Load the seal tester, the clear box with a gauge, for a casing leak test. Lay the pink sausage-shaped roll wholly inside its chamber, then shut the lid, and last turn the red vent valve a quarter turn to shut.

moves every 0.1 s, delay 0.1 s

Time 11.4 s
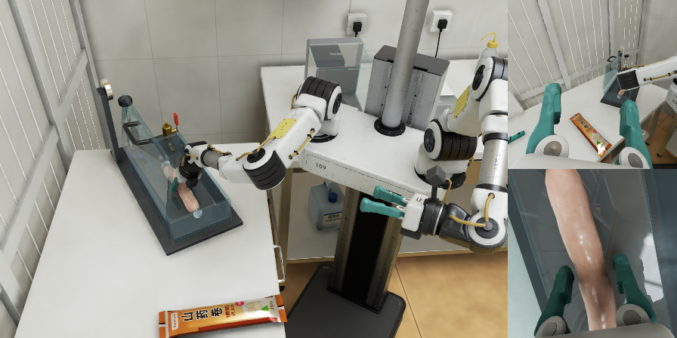C541 R446780547465591522585521548055e513703482 L559662414414507550549538579072e626626457

hold
R501499500
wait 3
R502490502
R504479503
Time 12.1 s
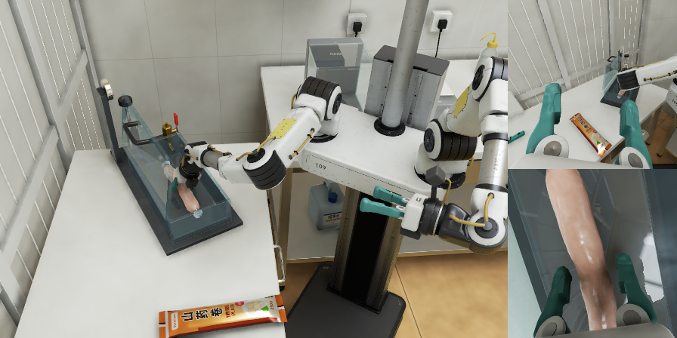C541 R446780547465591522585521548055e513702482 L559662414414507550549538579072e626626457

R506464504
R508454503500500500472e506480492
R507446503499500500500
R504442501498500500500
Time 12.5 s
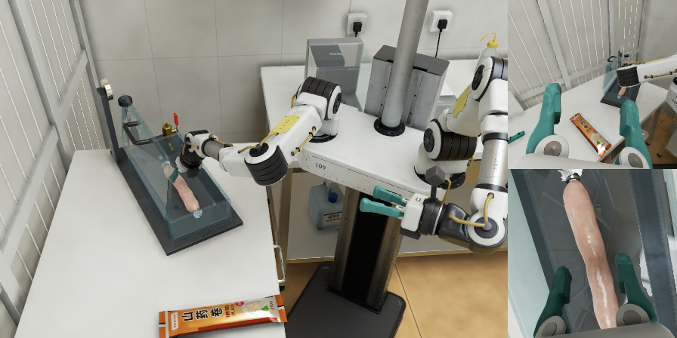C541 R448765548465591522585521548055e515693479 L559662414414507550549538579072e626626457

R502441500496499500500
R500441498496499501500e504471497
R500440498496499501500e504472499
R499440497496499501500e503473501
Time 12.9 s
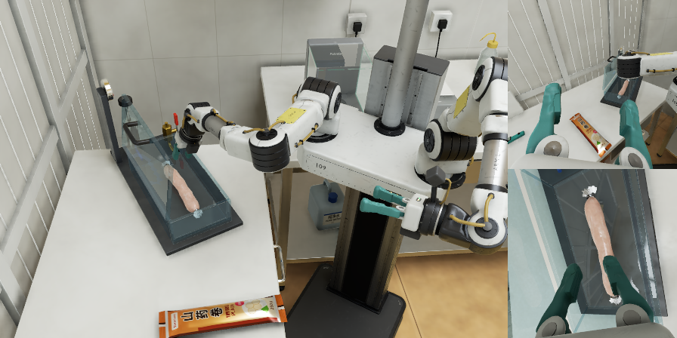C541 R449741547464592517584525548027e516681478 L559662414414507550549538579072e626626457

R500441498496500500500e502473503
R498441497496500500500e502474504
R492443493496499501500e500477506
R482448489496499501500
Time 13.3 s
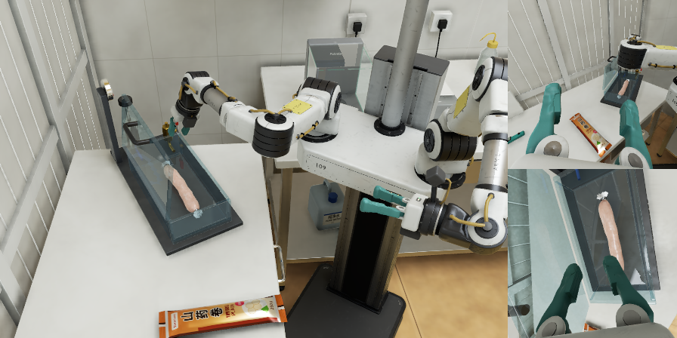C541 R448717545463592512584528547027e517670479 L559662414414507550549538579072e626626457

R469463482
R458479476498500500500
R453492474
R455499475
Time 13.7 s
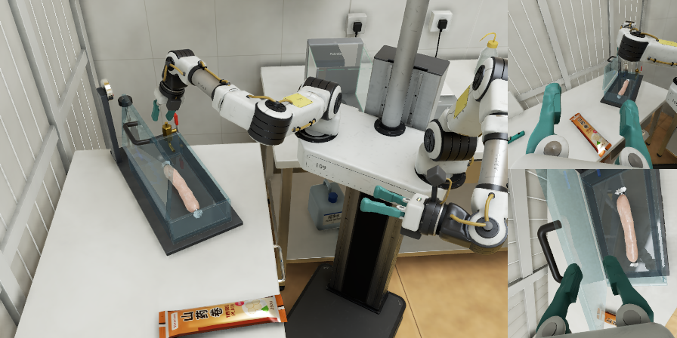C541 R435705537463592508584530546027e512667483 L559662414414507550549538579072e626626457

R465502481
R477501487
R489500493
hold
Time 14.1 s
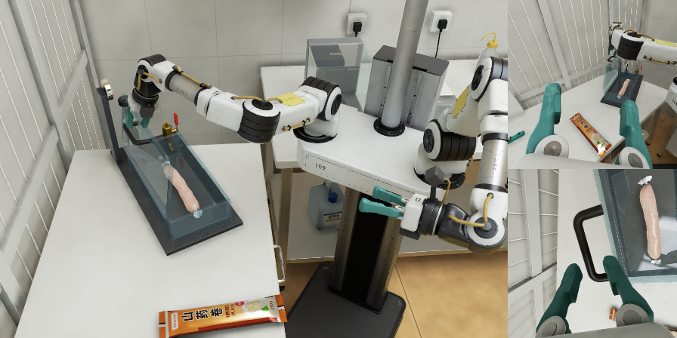C541 R422705530463592508584530546027e508669486 L558662414414507550549538579072e626626457

hold
hold
hold
R498505502
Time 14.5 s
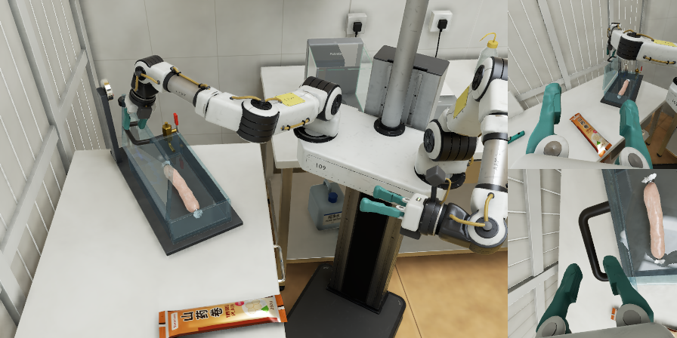C541 R421705530462592508583530546027e508669486 L559662414414507550549538579072e626626457

R496511502
R494517502500500501500
R493520502500500501481
R494517503
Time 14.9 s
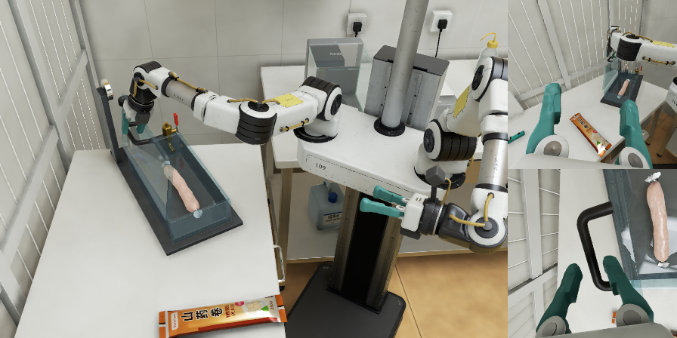C541 R419712530462592508583530546027e506672487 L559662414414507550549538579072e626626457

R496513502
R498506502
hold
R501499501
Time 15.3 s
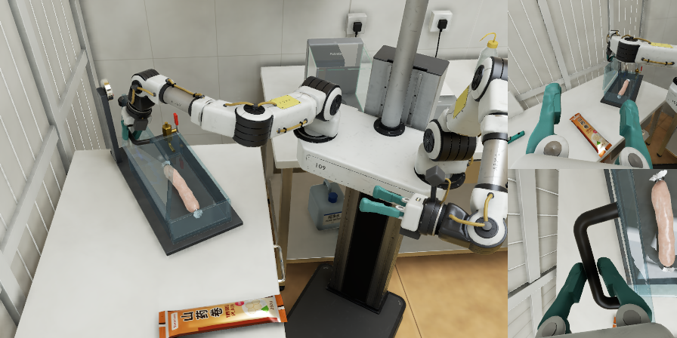C541 R417716531462592508583531546013e505673487 L559662414414507550549538579072e626626457

R503499502
R510499505e503503496
R519499510 L501500502500500500460
R529502516 L498505506500500499460
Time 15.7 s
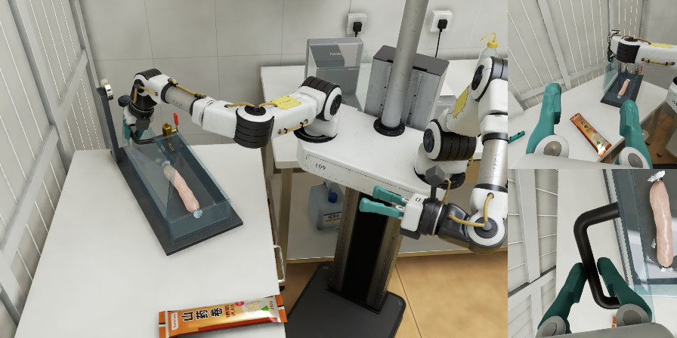C541 R420716532461592508583531546013e507674486 L558662414414507550549538579072e626626457

R537505521500500500500 L494512511499499497460
R540509523 L487522519499498493500
R540513522 L481531526499497491460
R538517521 L477536530499497490460
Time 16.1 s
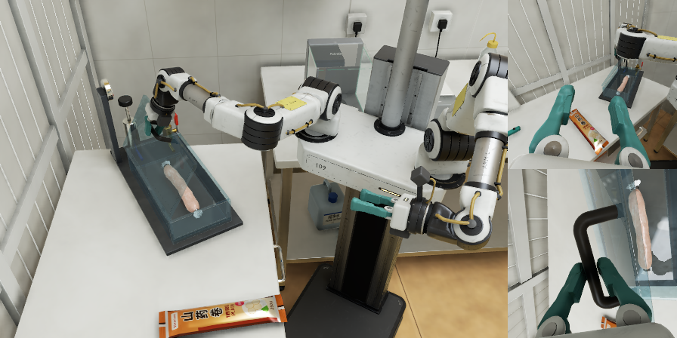C541 R435720541461592507583532546012e512672482 L553670421413514548550535579032e625625460

R537520521 L476538532499497489468
R535524520500500500490e503508496 L477539532498497488500
R533526518 L477539532498497488500
R530530517 L477539533498497488500
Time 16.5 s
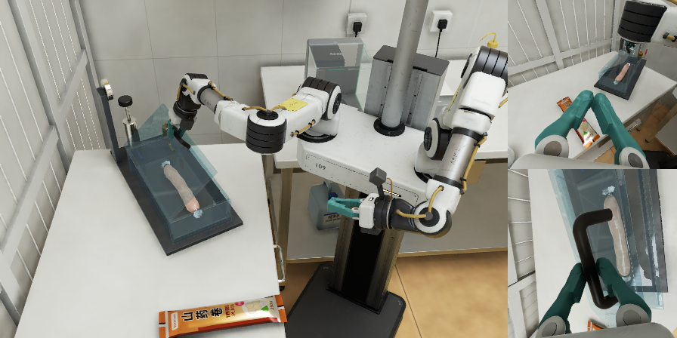C541 R448730548460592507582532547010e513674481 L542687433415528544551528581000e621624463

R528532515 L477538533499496488500
R525533514501501500497 L477539533499496488500
R521532512 L478538532499496488500
R516525508 L477538532498496489500
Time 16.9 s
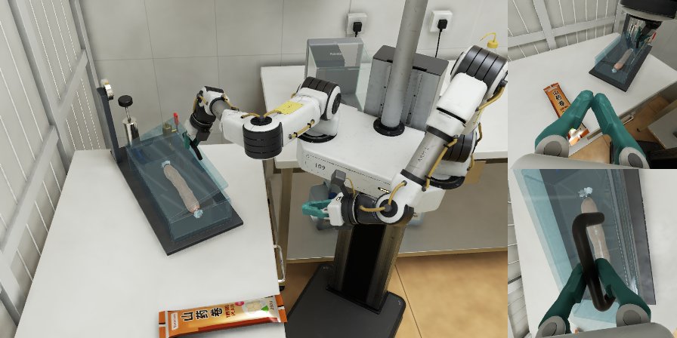C541 R457745553460591507582533547006e511679481 L531703446419543540552521583000e616625462

R512518506 L477538531498496489500
R509513504e499511500 L478536530498497489500
R507510503500501499532 L481533527499497490500
R506505502 L486525521499497493500
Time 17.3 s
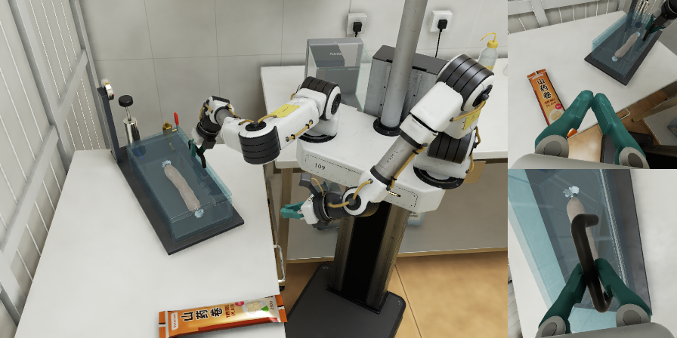C541 R460752555460592507583532546020e510683482 L522719459425555536551515585000e608629458

R503501500500500500500 L491516514499498495500
L495507506
hold
L501499500
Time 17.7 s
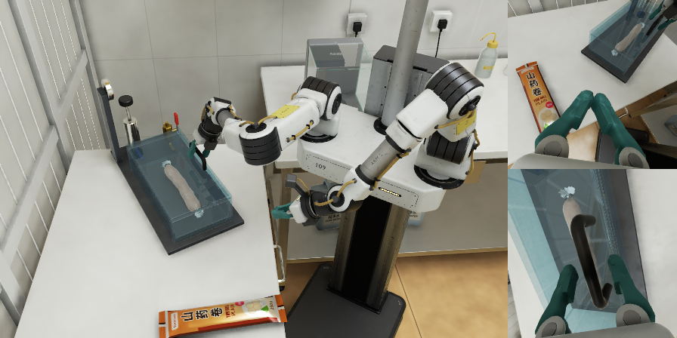C541 R460753555460592507583532546038e510683482 L519723462427559534550513585000e604631457

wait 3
R501499500
L502498500
hold
hold
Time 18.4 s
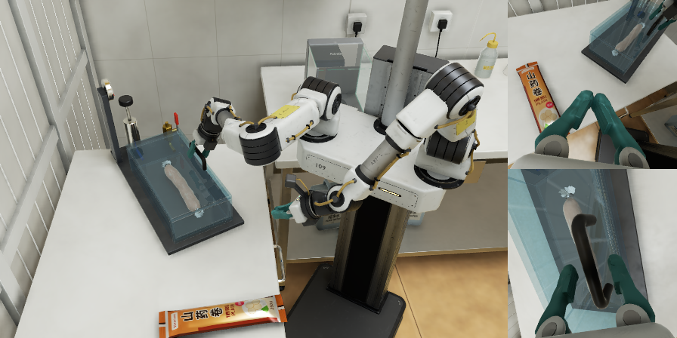C541 R460753555460592507583532546038e510683482 L519723462427559534550513586000e605631457

L502499501
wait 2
R503491503501500499500
R505482508502500498462 L501500501
R503475519504500496500 L497503507500499499500
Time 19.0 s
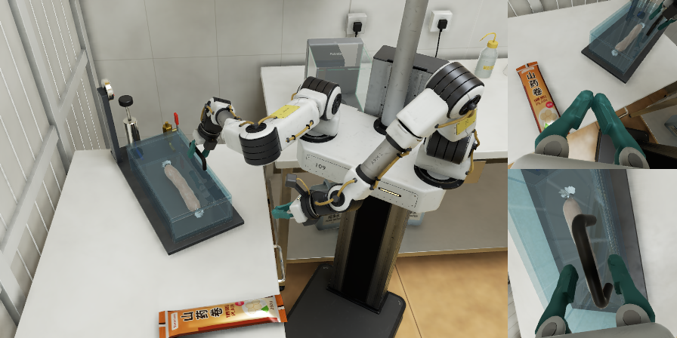C541 R461751556461592508583531546038e510682482 L519723462427559534550513586000e605631457

R498474531505500494500 L492508515500499497500
R489483543506500493500 L484514526500499494500
R481495549506500494500 L477520534499498493500
R478506552507501494500e467517537 L472523540499497492500
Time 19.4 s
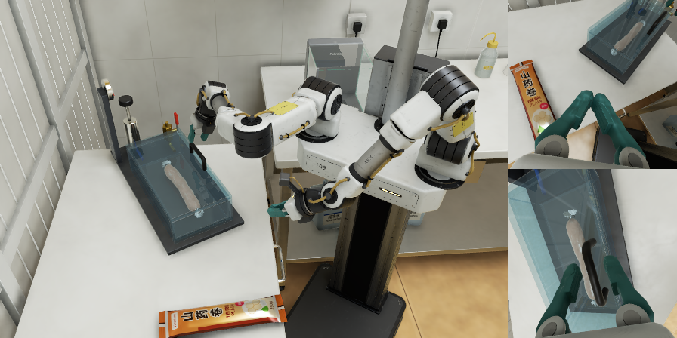C541 R458743569469594515585521548003e500682491 L514727469430563533550510586000e598634457

R478512552507501494500e472522540 L472524543499497491500
R480518550507500494500 L473524543499497491500e461516524
R481522548507500495500 L473525543499497491500e459516533
R483522543506500496500 L472524544498497491500e462522527
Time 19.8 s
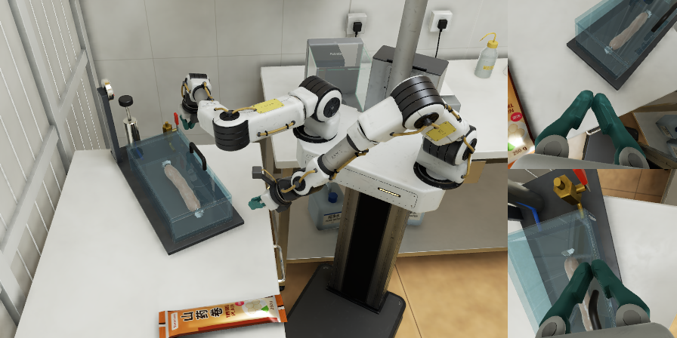C541 R449748590478595523587508549000e489691508 L502738486437572530547505588000e582641464

R486519536505500496500 L472524544498498491500e469534507
R490512525 L472523543499498493500e471543498
R493507516502500499500 L473522542500498494500e472545504
R496503510 L474519541499498497500e474539517
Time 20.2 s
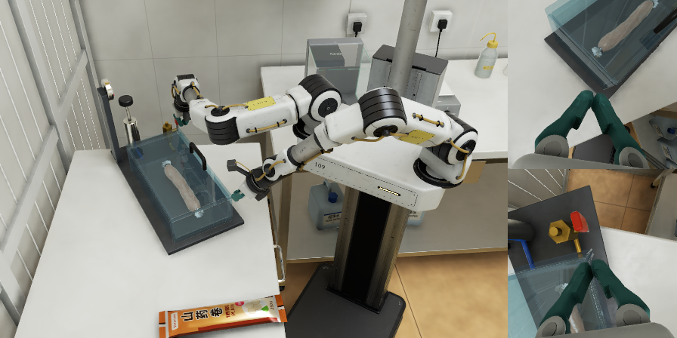C541 R443755603483594529587500549000e486696519 L490748505445579527545501589000e570657466

R496501509 L478516540499499498500e478533524
R497500509 L484513531
R497500508 L490512520
R497500508 L495511509
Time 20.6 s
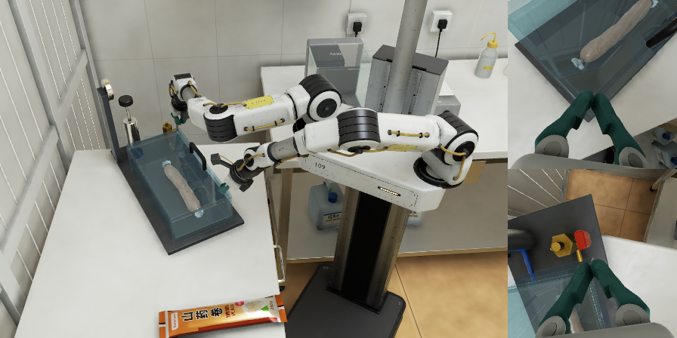C541 R441756607484594529587500549000e485696523 L481755519448581526544500590000e563668474

R496499508501500501500 L499512502
R496499510 L501512499
R495499512502500501500 L502514499
R491500517503500502500 L503515497
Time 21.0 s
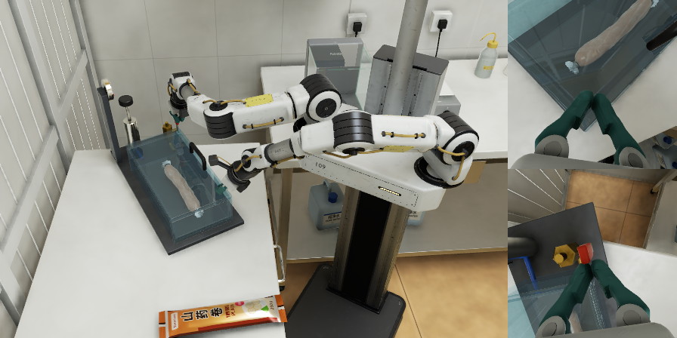C541 R439756610483594530587500550000e485696526 L480758520446580527544500590000e562670476

R488501523504500502500 L505515493
R487504524504501503500 L505515492
R488507523504501503500 L505515492498499497500
R489508522504501502500 L505515492
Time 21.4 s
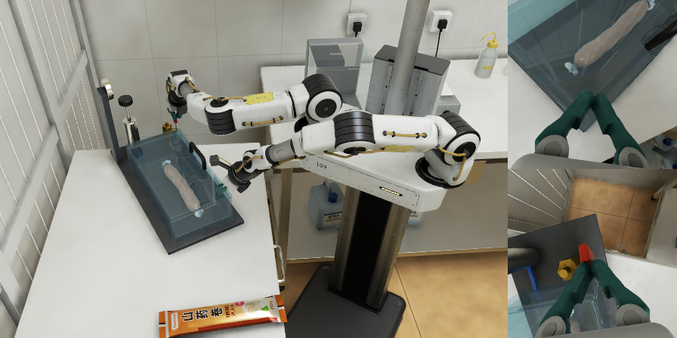C541 R435757616480592533587501550000e484698533 L480758521445579528545500589000e563670475

R489509522505501502500
R490512521505501502500
R490515519504500502500
R491517517504500502500
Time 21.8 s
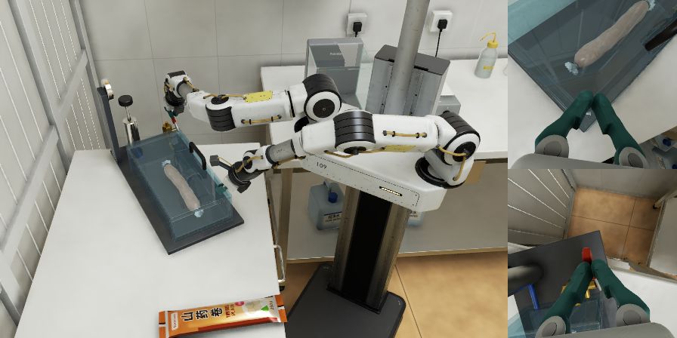C541 R431760623478590538587500550000e485700540 L480758520445579528545499590000e563670475

R493520514504501502500
R494521512504501502500
R496521509504500502500
R498516506
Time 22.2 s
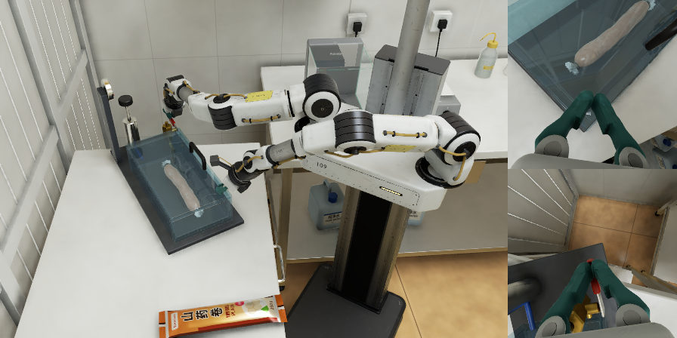C541 R429766628476588542587501550000e486704545 L480758520445579528544500590000e563670475

hold
hold
hold
R502504499 L504507495
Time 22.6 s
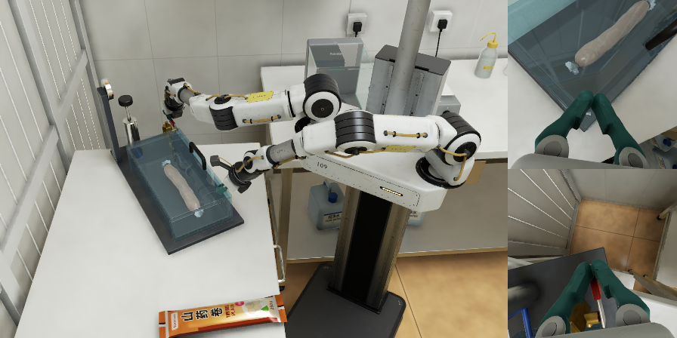C541 R428766629474587543587501550000e486704544 L480758520445579528544500590000e563670475

R504494496500501499540 L504497496498499497540
R508477491500501499540 L508482493499499498540
R513459488501500500540e495485473 L513467487499500499540
R518448491501500500540 L524464476500500500540
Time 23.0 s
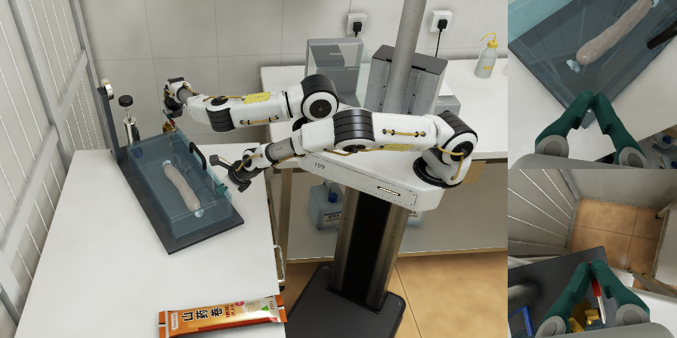C541 R430761627475587543587501549009e485700537 L481754519447581526543500590002e565663472

R519445496500500500540 L531469466500500500540
R517448500500500499531 L531475464500500500535
R514454501 L528479467
R511465501 L522484475
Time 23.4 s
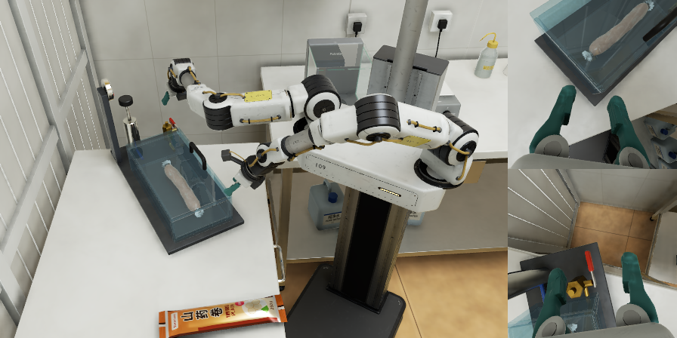C541 R437740625475586544587500550072e483691531 L493742506447581526543500590043e576650463

R508476500 L515489483
R505488500 L509495491
R503495500
hold
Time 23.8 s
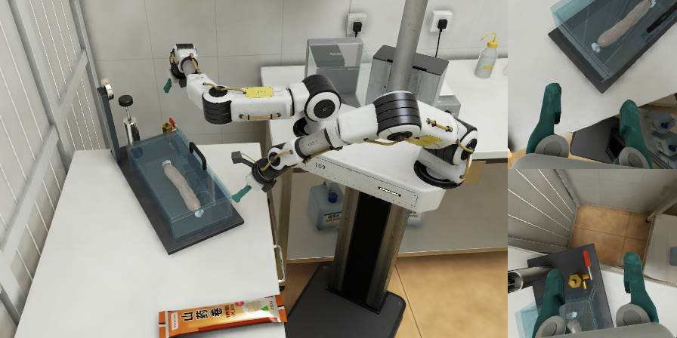C541 R439732625475587544587500550072e483688531 L498738499447581526544500590072e581647458

hold
hold
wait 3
R502500500
hold
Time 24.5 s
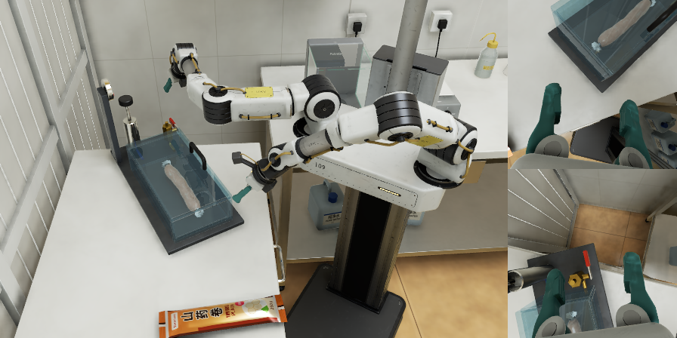C541 R439732625476587544587500549072e483688530 L498738499447581526544500590072e581647458

R502499500
hold
hold
hold
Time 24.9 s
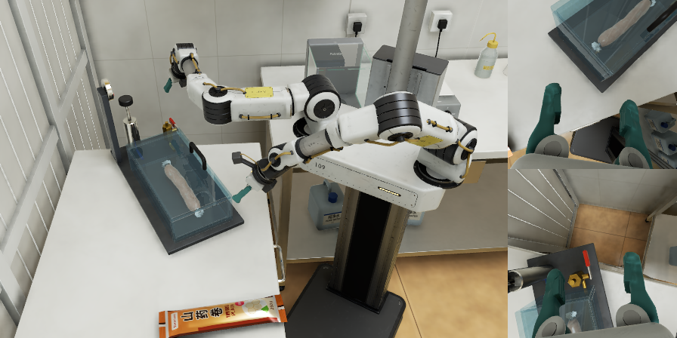C541 R439732625476587544587500549072e483688530 L498738499447581526544500590072e581647458

hold
hold
hold
hold
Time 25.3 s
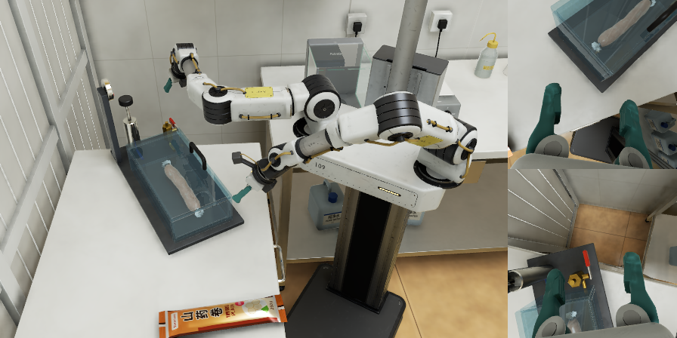C541 R439732625476587544587500549072e483688530 L498738499447581526544500590072e581647458

done
